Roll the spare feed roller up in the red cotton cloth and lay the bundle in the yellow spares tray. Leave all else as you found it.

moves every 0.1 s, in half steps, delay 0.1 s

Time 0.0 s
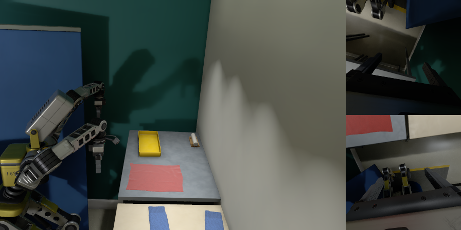C522 R423694550500600500516500401110e389653488 L389693700500600500484500599110e368639631

hold
R500496500 L500496500
R500486500e500486500 L500486500e500486500
R500470500e500470500 L500472500e500470500
R500458500e500458500 L500458500e500458500
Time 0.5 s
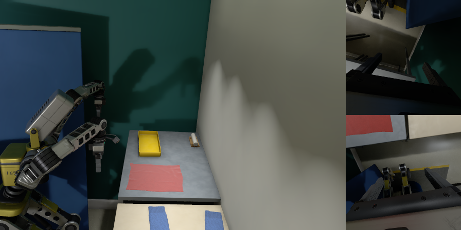C522 R423691550500600500516500401110e389650488 L389689700500600500484500599110e368636631

R500450500e499454502 L500448500e500456500
R500450500e499454502 L500448500e500456500
R500452500e500456500 L500454500e500456500
R500456500e500458500 L500458500e500456500
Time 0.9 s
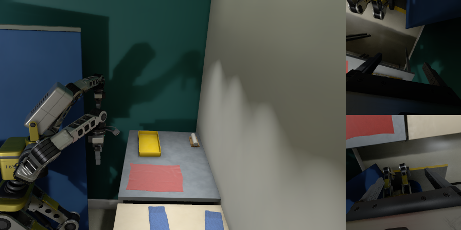C522 R423679550500600500517500401110e389640489 L389678700500600500484500599110e368627631

R500460500e500458500 L500460500e500458500
R500458500e500458500 L500458500e500458500
R500458500e500458500 L500458500e500458500
R500460500e500458500 L500460500e500458500
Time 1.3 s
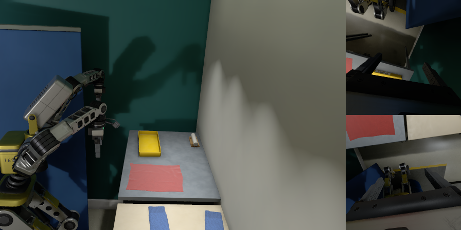C522 R423670550500600500517500401110e389631489 L389669700500600500484500599110e368617631

R500460500e500458500 L500458500e500458500
R500458500e500458500 L500458500e500458500
R500466500e501460498 L500466500e500458500
R500480500e502470497 L500480500e503466500
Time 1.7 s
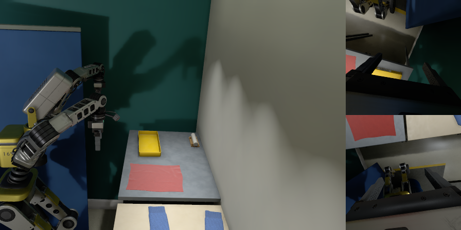C522 R423663550500600500517500401110e389622489 L389661700500600500484500599110e368608631

hold
hold
hold
hold
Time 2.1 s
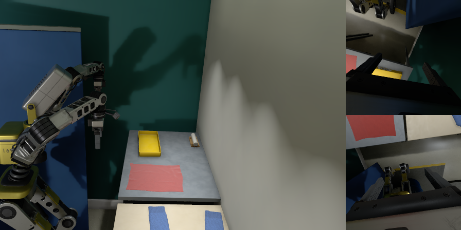C522 R423662550500600500516500401110e389621488 L389660700500600500484500599110e368607631

hold
B502500502
B511500508
B525500518
B539501529
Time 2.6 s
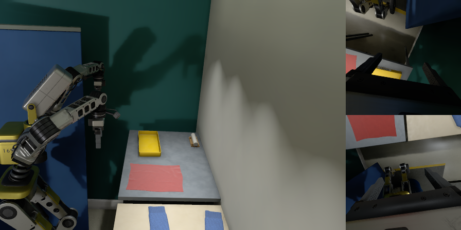C522 R426662552500600500518500402110e396621490 L389660701500600500482500598110e371606633

R505502504 L505502504 B551502538
R502500504 L500502503 B558502543
B561502546
L500500500 B560503545
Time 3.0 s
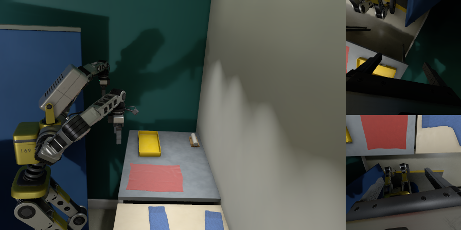C522 R454662571500600500531500405110e429621505 L397660714500600500469500595110e387606643

B555503541
B546502535
B534501526
B520500515
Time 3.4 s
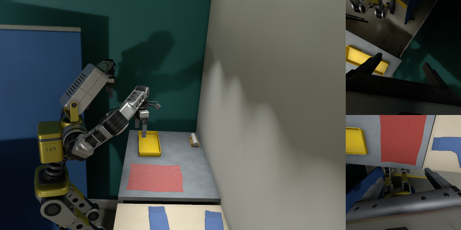C522 R473662588500600500540500408110e456621521 L402661725500600500460500592110e400606654

R498498496 L500498497 B506500504
B500500492
B500500481
B502500470
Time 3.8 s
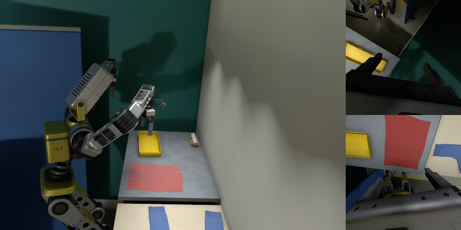C522 R475662588500600500539500408110e457621520 L406660726500600500461500592110e403607654

R503502500 B504500460
L501500498 B505500451
R500500497 B506500442
L503500500 B507499435
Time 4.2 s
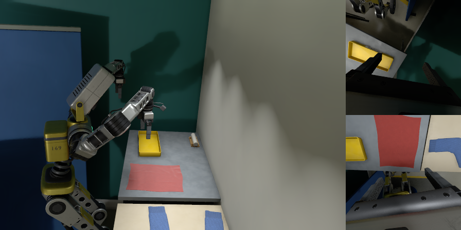C522 R476662577500600500528500404110e447621510 L423660722500600500472500596110e413607650

B507499429
B507499424
B507500421
B508500419
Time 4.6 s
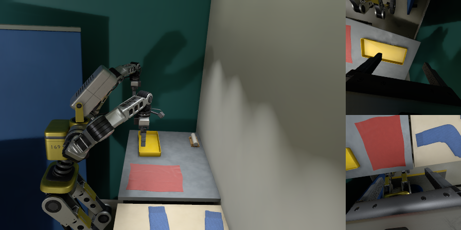C522 R473662556500600500507500400110e430621497 L453660709500600500493500600110e427607641

B508500420
L501500498 B507499421
B507499425
B506499429
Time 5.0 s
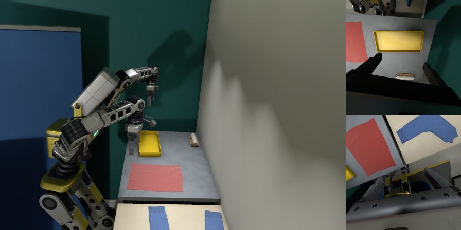C522 R463662533500600500481500402110e409621487 L484660685500600500520500598110e440607628

B506500435
L499500502 B505500443
B505500451
B504500461
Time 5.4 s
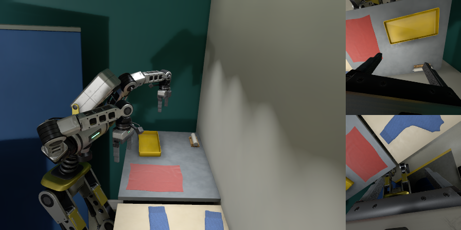C522 R454662520500600500465500406110e392621484 L499660668500600500535500594110e447607617

L499500502 B503500471
R500500503 B501500482
hold
L499500504
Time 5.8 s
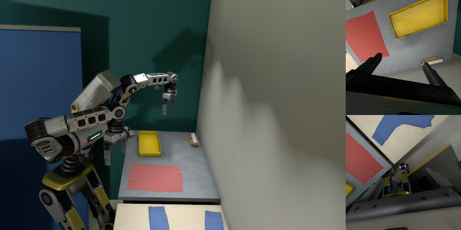C522 R449662515500600500458500409110e386621483 L505660658500600500542500591110e449607613

R502500501
L500500500
hold
hold
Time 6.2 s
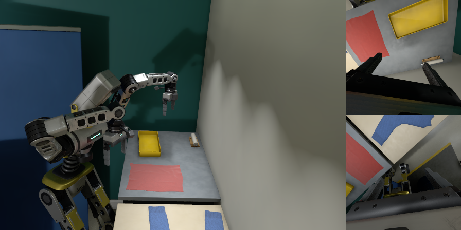C522 R450662515500600500458500409110e386621484 L505660659500600500542500591110e449607613

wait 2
L500500503
L501500506
L502500511503500500500
L504498518505502496500e508506496
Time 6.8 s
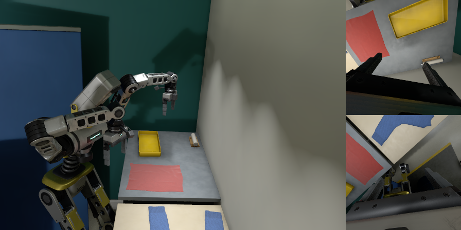C522 R449662515500600500458500409110e386621484 L505660660500600501542499591110e450607614

L505498524507502498500e514508495
L506496529508502496500e515510496
L507496538510502497500e520510497
L505492544512504497500e521512498
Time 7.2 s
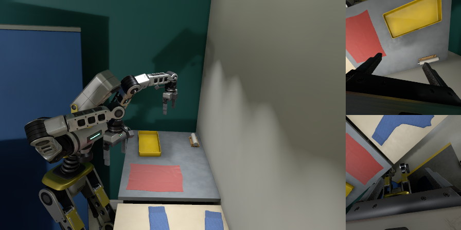C522 R449662515500600500458500409110e386621484 L506659666503600506543493590110e453609613

L504490548515504496500e522514497
L504488552518506496500e524518495
L503484557521506498500e526520495
L502478561524506498500e529522494
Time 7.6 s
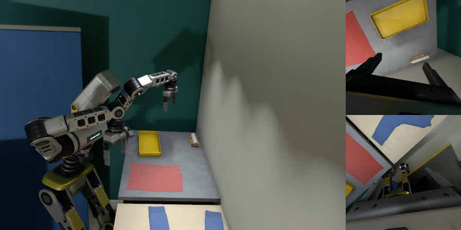C522 R449662515500600500458500409110e386621484 L507657678505598519546481586110e458612612

L500472564527508497500e532524494
L496466566530510500500e534526495
L495458568535510503500e534530495
L493448567537512507500e536534494
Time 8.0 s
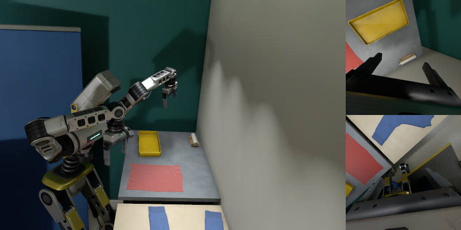C522 R449662515500600500458500409110e386621484 L506650692507592539552463577110e465618611

L491438563540512510500e536536494
L490428557545514513500e536540492
L489416552550514517500e535544493
L490402544555516520500e535546496
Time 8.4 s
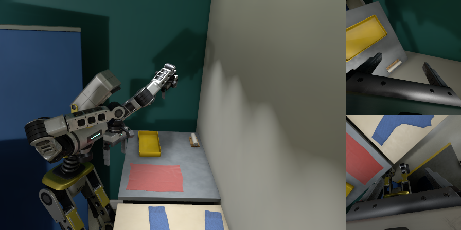C522 R449662515500600500458500409110e386621483 L504634704505575566563447556110e473626610

L491384543563516526500e537548500
L492356541572516533500e537546507
L492328541583514539500e533538519
L490314537588510542500e529528529
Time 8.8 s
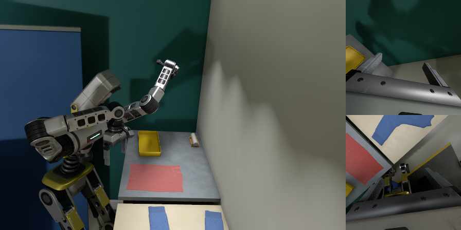C522 R450662515500600500458500409110e386621483 L502604713501533594581445518110e480635612

L489318529584504542500e522516534
L487328518579500541500e517506537
L487338508576494539500
L486346495574490537500
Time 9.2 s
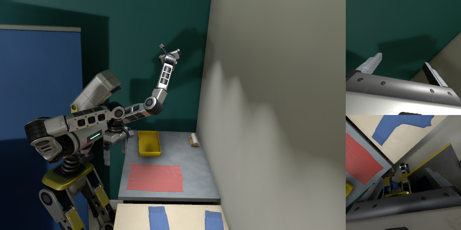C522 R449662515500600500458500409110e386621484 L500567717500476597595471493110e484636621

L490356483573488539500
L494368468573484539500
L500382456573480539500
L509396444572476541500
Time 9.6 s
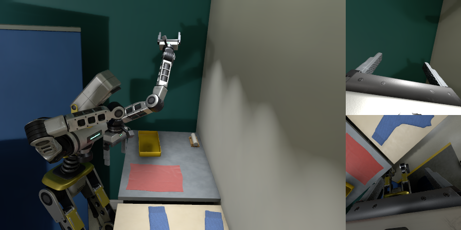C522 R449662515500600500458500409110e386621484 L499542711503435576600499495110e485635629

L517414436572474541500e505500551
L527434433572474538500e503498547
L533456435570476537500e500496544
L538476438566478531500e497494538
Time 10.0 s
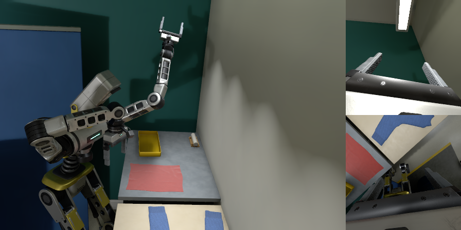C522 R450662515500600500458500409110e386621484 L505524696519406530593527525110e486634639

L539496447561482525500e495492531
L530510455556488511500e491486523
L514520468548496496500e487480511
L494524478535502479500e486476499
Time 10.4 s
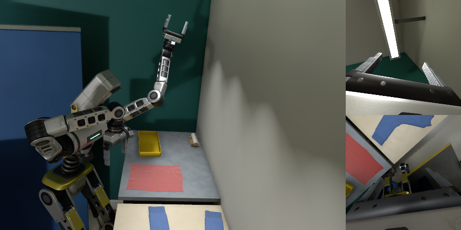C522 R449662515500600500458500409110e386621484 L511524686527404497587523543110e484632643

L478524486520506465500e486476489
L470524490509508457500e485476484
L464524496500506453500e483476483
L460526498491504451500e485480479
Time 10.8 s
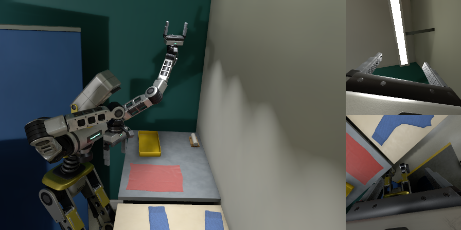C522 R450662515500600500458500409110e386621484 L506530684501401483591494541110e481627640

L457530501484500451500e485482479
L459536502480498450500e484480481
L462540504473498453500e483480483
L464542506466498455500e484480481
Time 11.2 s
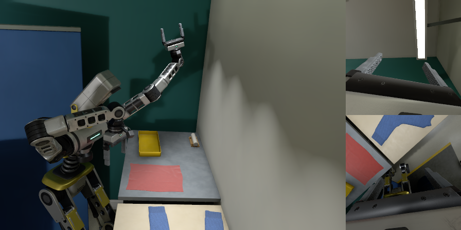C522 R449662515500600500458500409110e386621484 L497537684465406495584467543110e477623636

L469544505464496458500e485484484
L475546504460496463500e486486485
L479550505457498468500e486486485
L484550501454498471500e485486487
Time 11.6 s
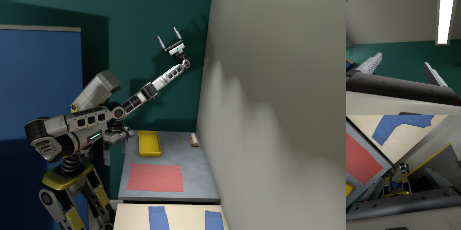C522 R449662515500600500458500409110e386621484 L491547685439423519571458556110e474620632

L488548499455498474500e486488489
L491546496455500480500e487488488
L495544494457502484500e488490486
L497542490459502488500e488490489
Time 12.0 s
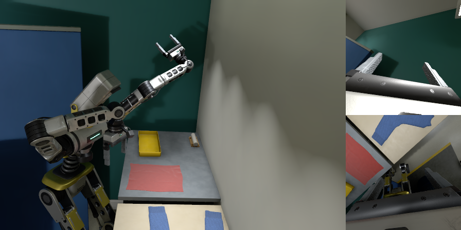C522 R450662515500600500458500409110e386621484 L489557685427445541564467570110e471617629

L500540490463502490500e490492490
L503534490466502492500e490494493
L503530490469504495500
L503526490472504497500
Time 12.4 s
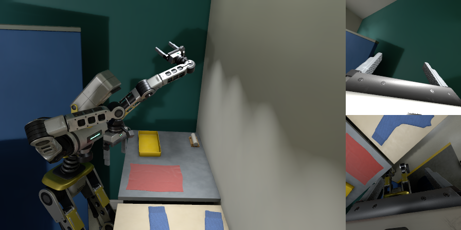C522 R449662515500600500458500409110e386621484 L489565682425463555564483575110e469615627

L501522488477502498500
L502516491481502499500
L501512496487502498500
L500508497491502498500
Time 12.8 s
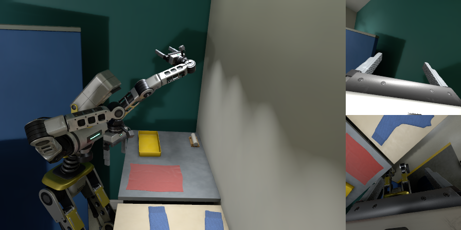C522 R449662515500600500458500409110e386621484 L490570680426474562565495576110e468615626

hold
L501502498
hold
L500500500
hold
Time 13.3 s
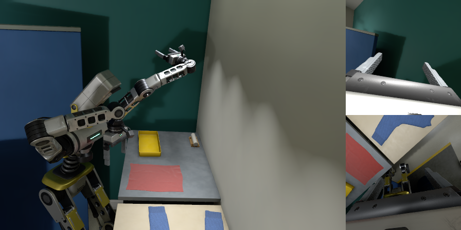C522 R450662515500600500458500409110e386621484 L490570680426475563566496575110e468615625

L496498499503494502460
L490498497509484504460
L484496495517474507476e522516504
L479494492523466509500e529526504
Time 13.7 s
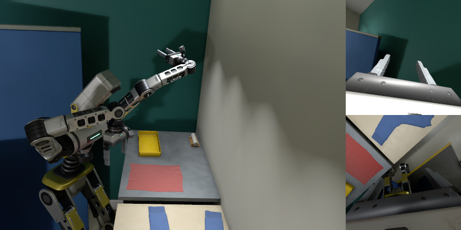C522 R449662515500600500458500409110e386621483 L487570679421469553557493582068e470616626

L476490482529458511500e534534505
L473486470534452510500e540540507
L472486457539448511500e542544511
L476488448539450511500e541546512
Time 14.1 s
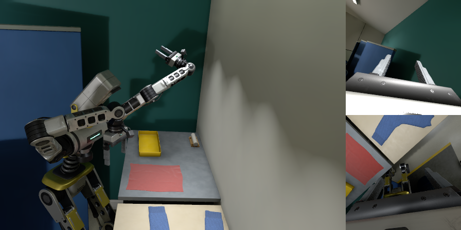C522 R450662515500600500458500409110e386621484 L482567673412454514528475592065e478624627

L481490441540452510500e537548517
L487490431543452509500e535548523
L492496422543452509500e533550527
L497502416543454509500e530550530
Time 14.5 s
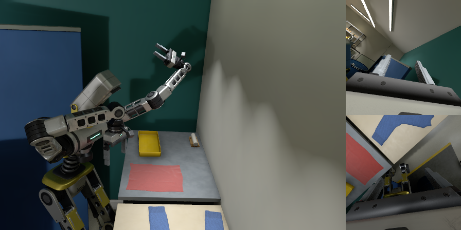C522 R449662515500600500458500409110e386621484 L479565659419450469499448585065e485635632

L505508409546456509500e527548535
L514516403548456508500e522546541
L522526399550458510500e520544547
L530536395551458508500e513544549
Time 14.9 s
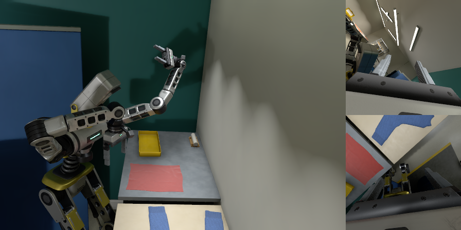C522 R449662515500600500458500409110e386621484 L481569639439463430480422559065e490645640

L537548396553460509500e510536554
L543560400553462509500e505532554
L549570407553464509500e500524550
L551582414554464508500e498518540
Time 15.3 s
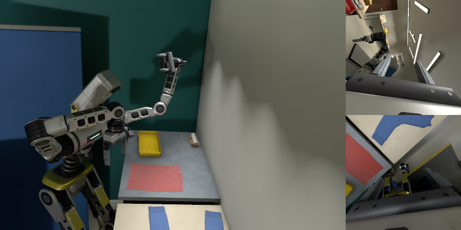C522 R449662515500600500458500409110e386621484 L490581618464493407475405517065e491652651

L557592423554466510500e496516539
L557600435554468510500e494512538
L561610448553468512500e493512540
L564622460555468513500e492514538
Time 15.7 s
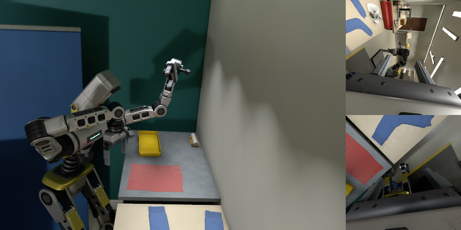C522 R449662515500600500458500409110e386621484 L503602603486529405484405473065e490655659

L565630476557468514500e487508545
L564632495555468516500e488508536
L561632512551470518500e487508538
L557632527549470518500e487510538
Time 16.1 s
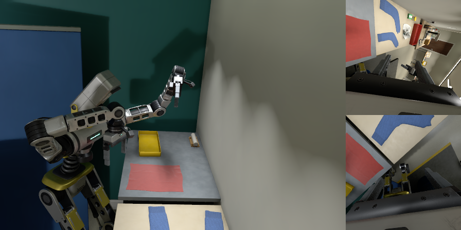C522 R450662515500600500458500409110e386621484 L518634602501567425508426434065e488658667

L553628546546468519500e486514537
L547624562543468519500e482518539
L543616574537468520500e482520539
L537608584535466520500e483520537
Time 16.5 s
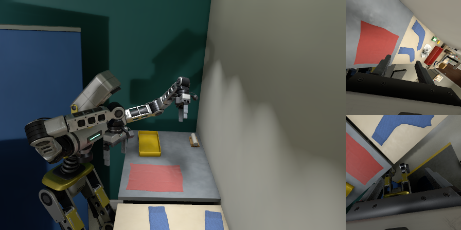C522 R450662515500600500458500409110e386621484 L527657613504584446532448421065e484661675

L533604594532464521500
L528598600529464519500
L522594605524464518500
L518588610520462517500
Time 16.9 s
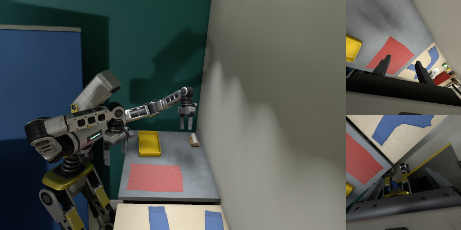C522 R449662515500600500458500409110e386621483 L533681637502595468562474426065e479666684

L516582613518460516500
L513578614515460513500
L512576615513458509500
L512574618512456507500
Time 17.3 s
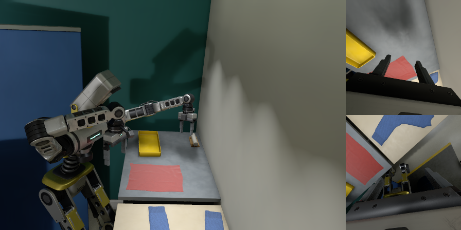C522 R449662515500600500458500409110e386621483 L536698662502598479584487447065e472670692

L517570619510454503500
L523564621510450497500
L528556620510450493500
L533546614511454488500
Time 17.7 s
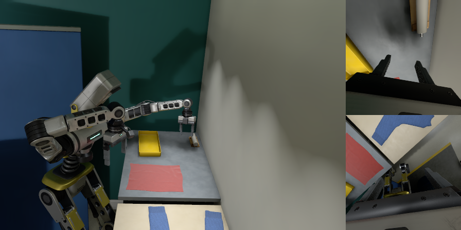C522 R449662515500600500458500409110e386621483 L541711688510599488597488479065e465672698

L539536603511458486500
L541524590510462483500
L538514573510470483500
L532506551509478487500
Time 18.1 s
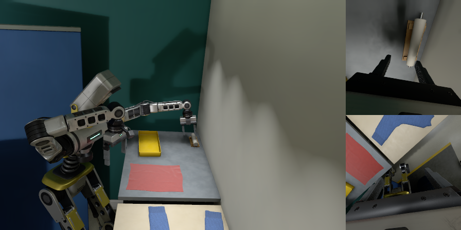C522 R449662515500600500458500409110e386621483 L548716706523597499597477503065e465672698

L521502528506486492500
L510500510
hold
L500500500501500498500
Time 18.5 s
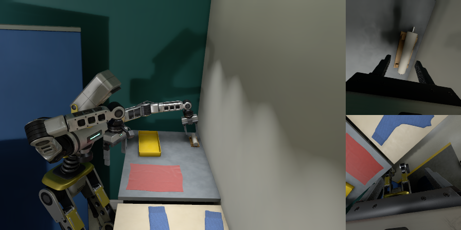C522 R449662515500600500458500409110e386621484 L550716709525597501597475507065e466673698

hold
L500500500
L506506499
L517520500500502500500
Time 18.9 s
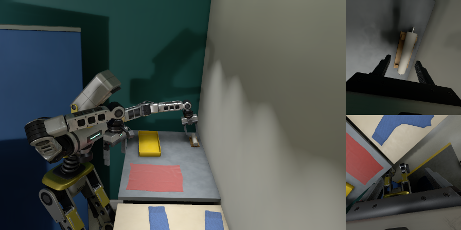C522 R449662515500600500458500409110e386621484 L551716709526597502596474507065e466673698

L526534502
L526544502498502499500
L519544501
L509542502
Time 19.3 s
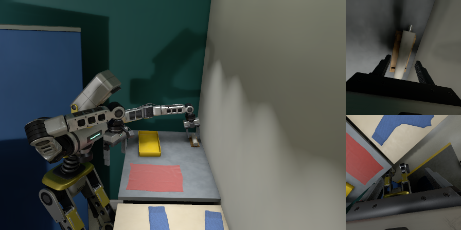C522 R450662515500600500458500409110e386621484 L555725709526597501596474506065e471676693

L504532501
L500516500
hold
hold
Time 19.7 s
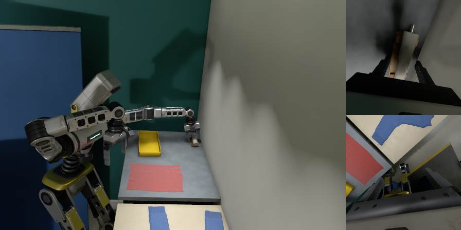C522 R449662515500600500458500409110e386621484 L556729709526597501596474506065e471677693

L500500500500500500460
L500500500500500500460
L500500500500500500460
L500500500500500500468
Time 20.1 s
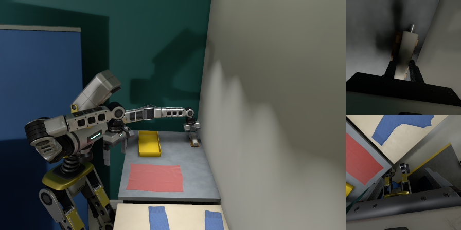C522 R449662515500600500458500409110e386621484 L556729709526597501596474506032e471677693

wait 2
L498486499
L496456495e494480508
L487432478500500500500
L466434448500500503500
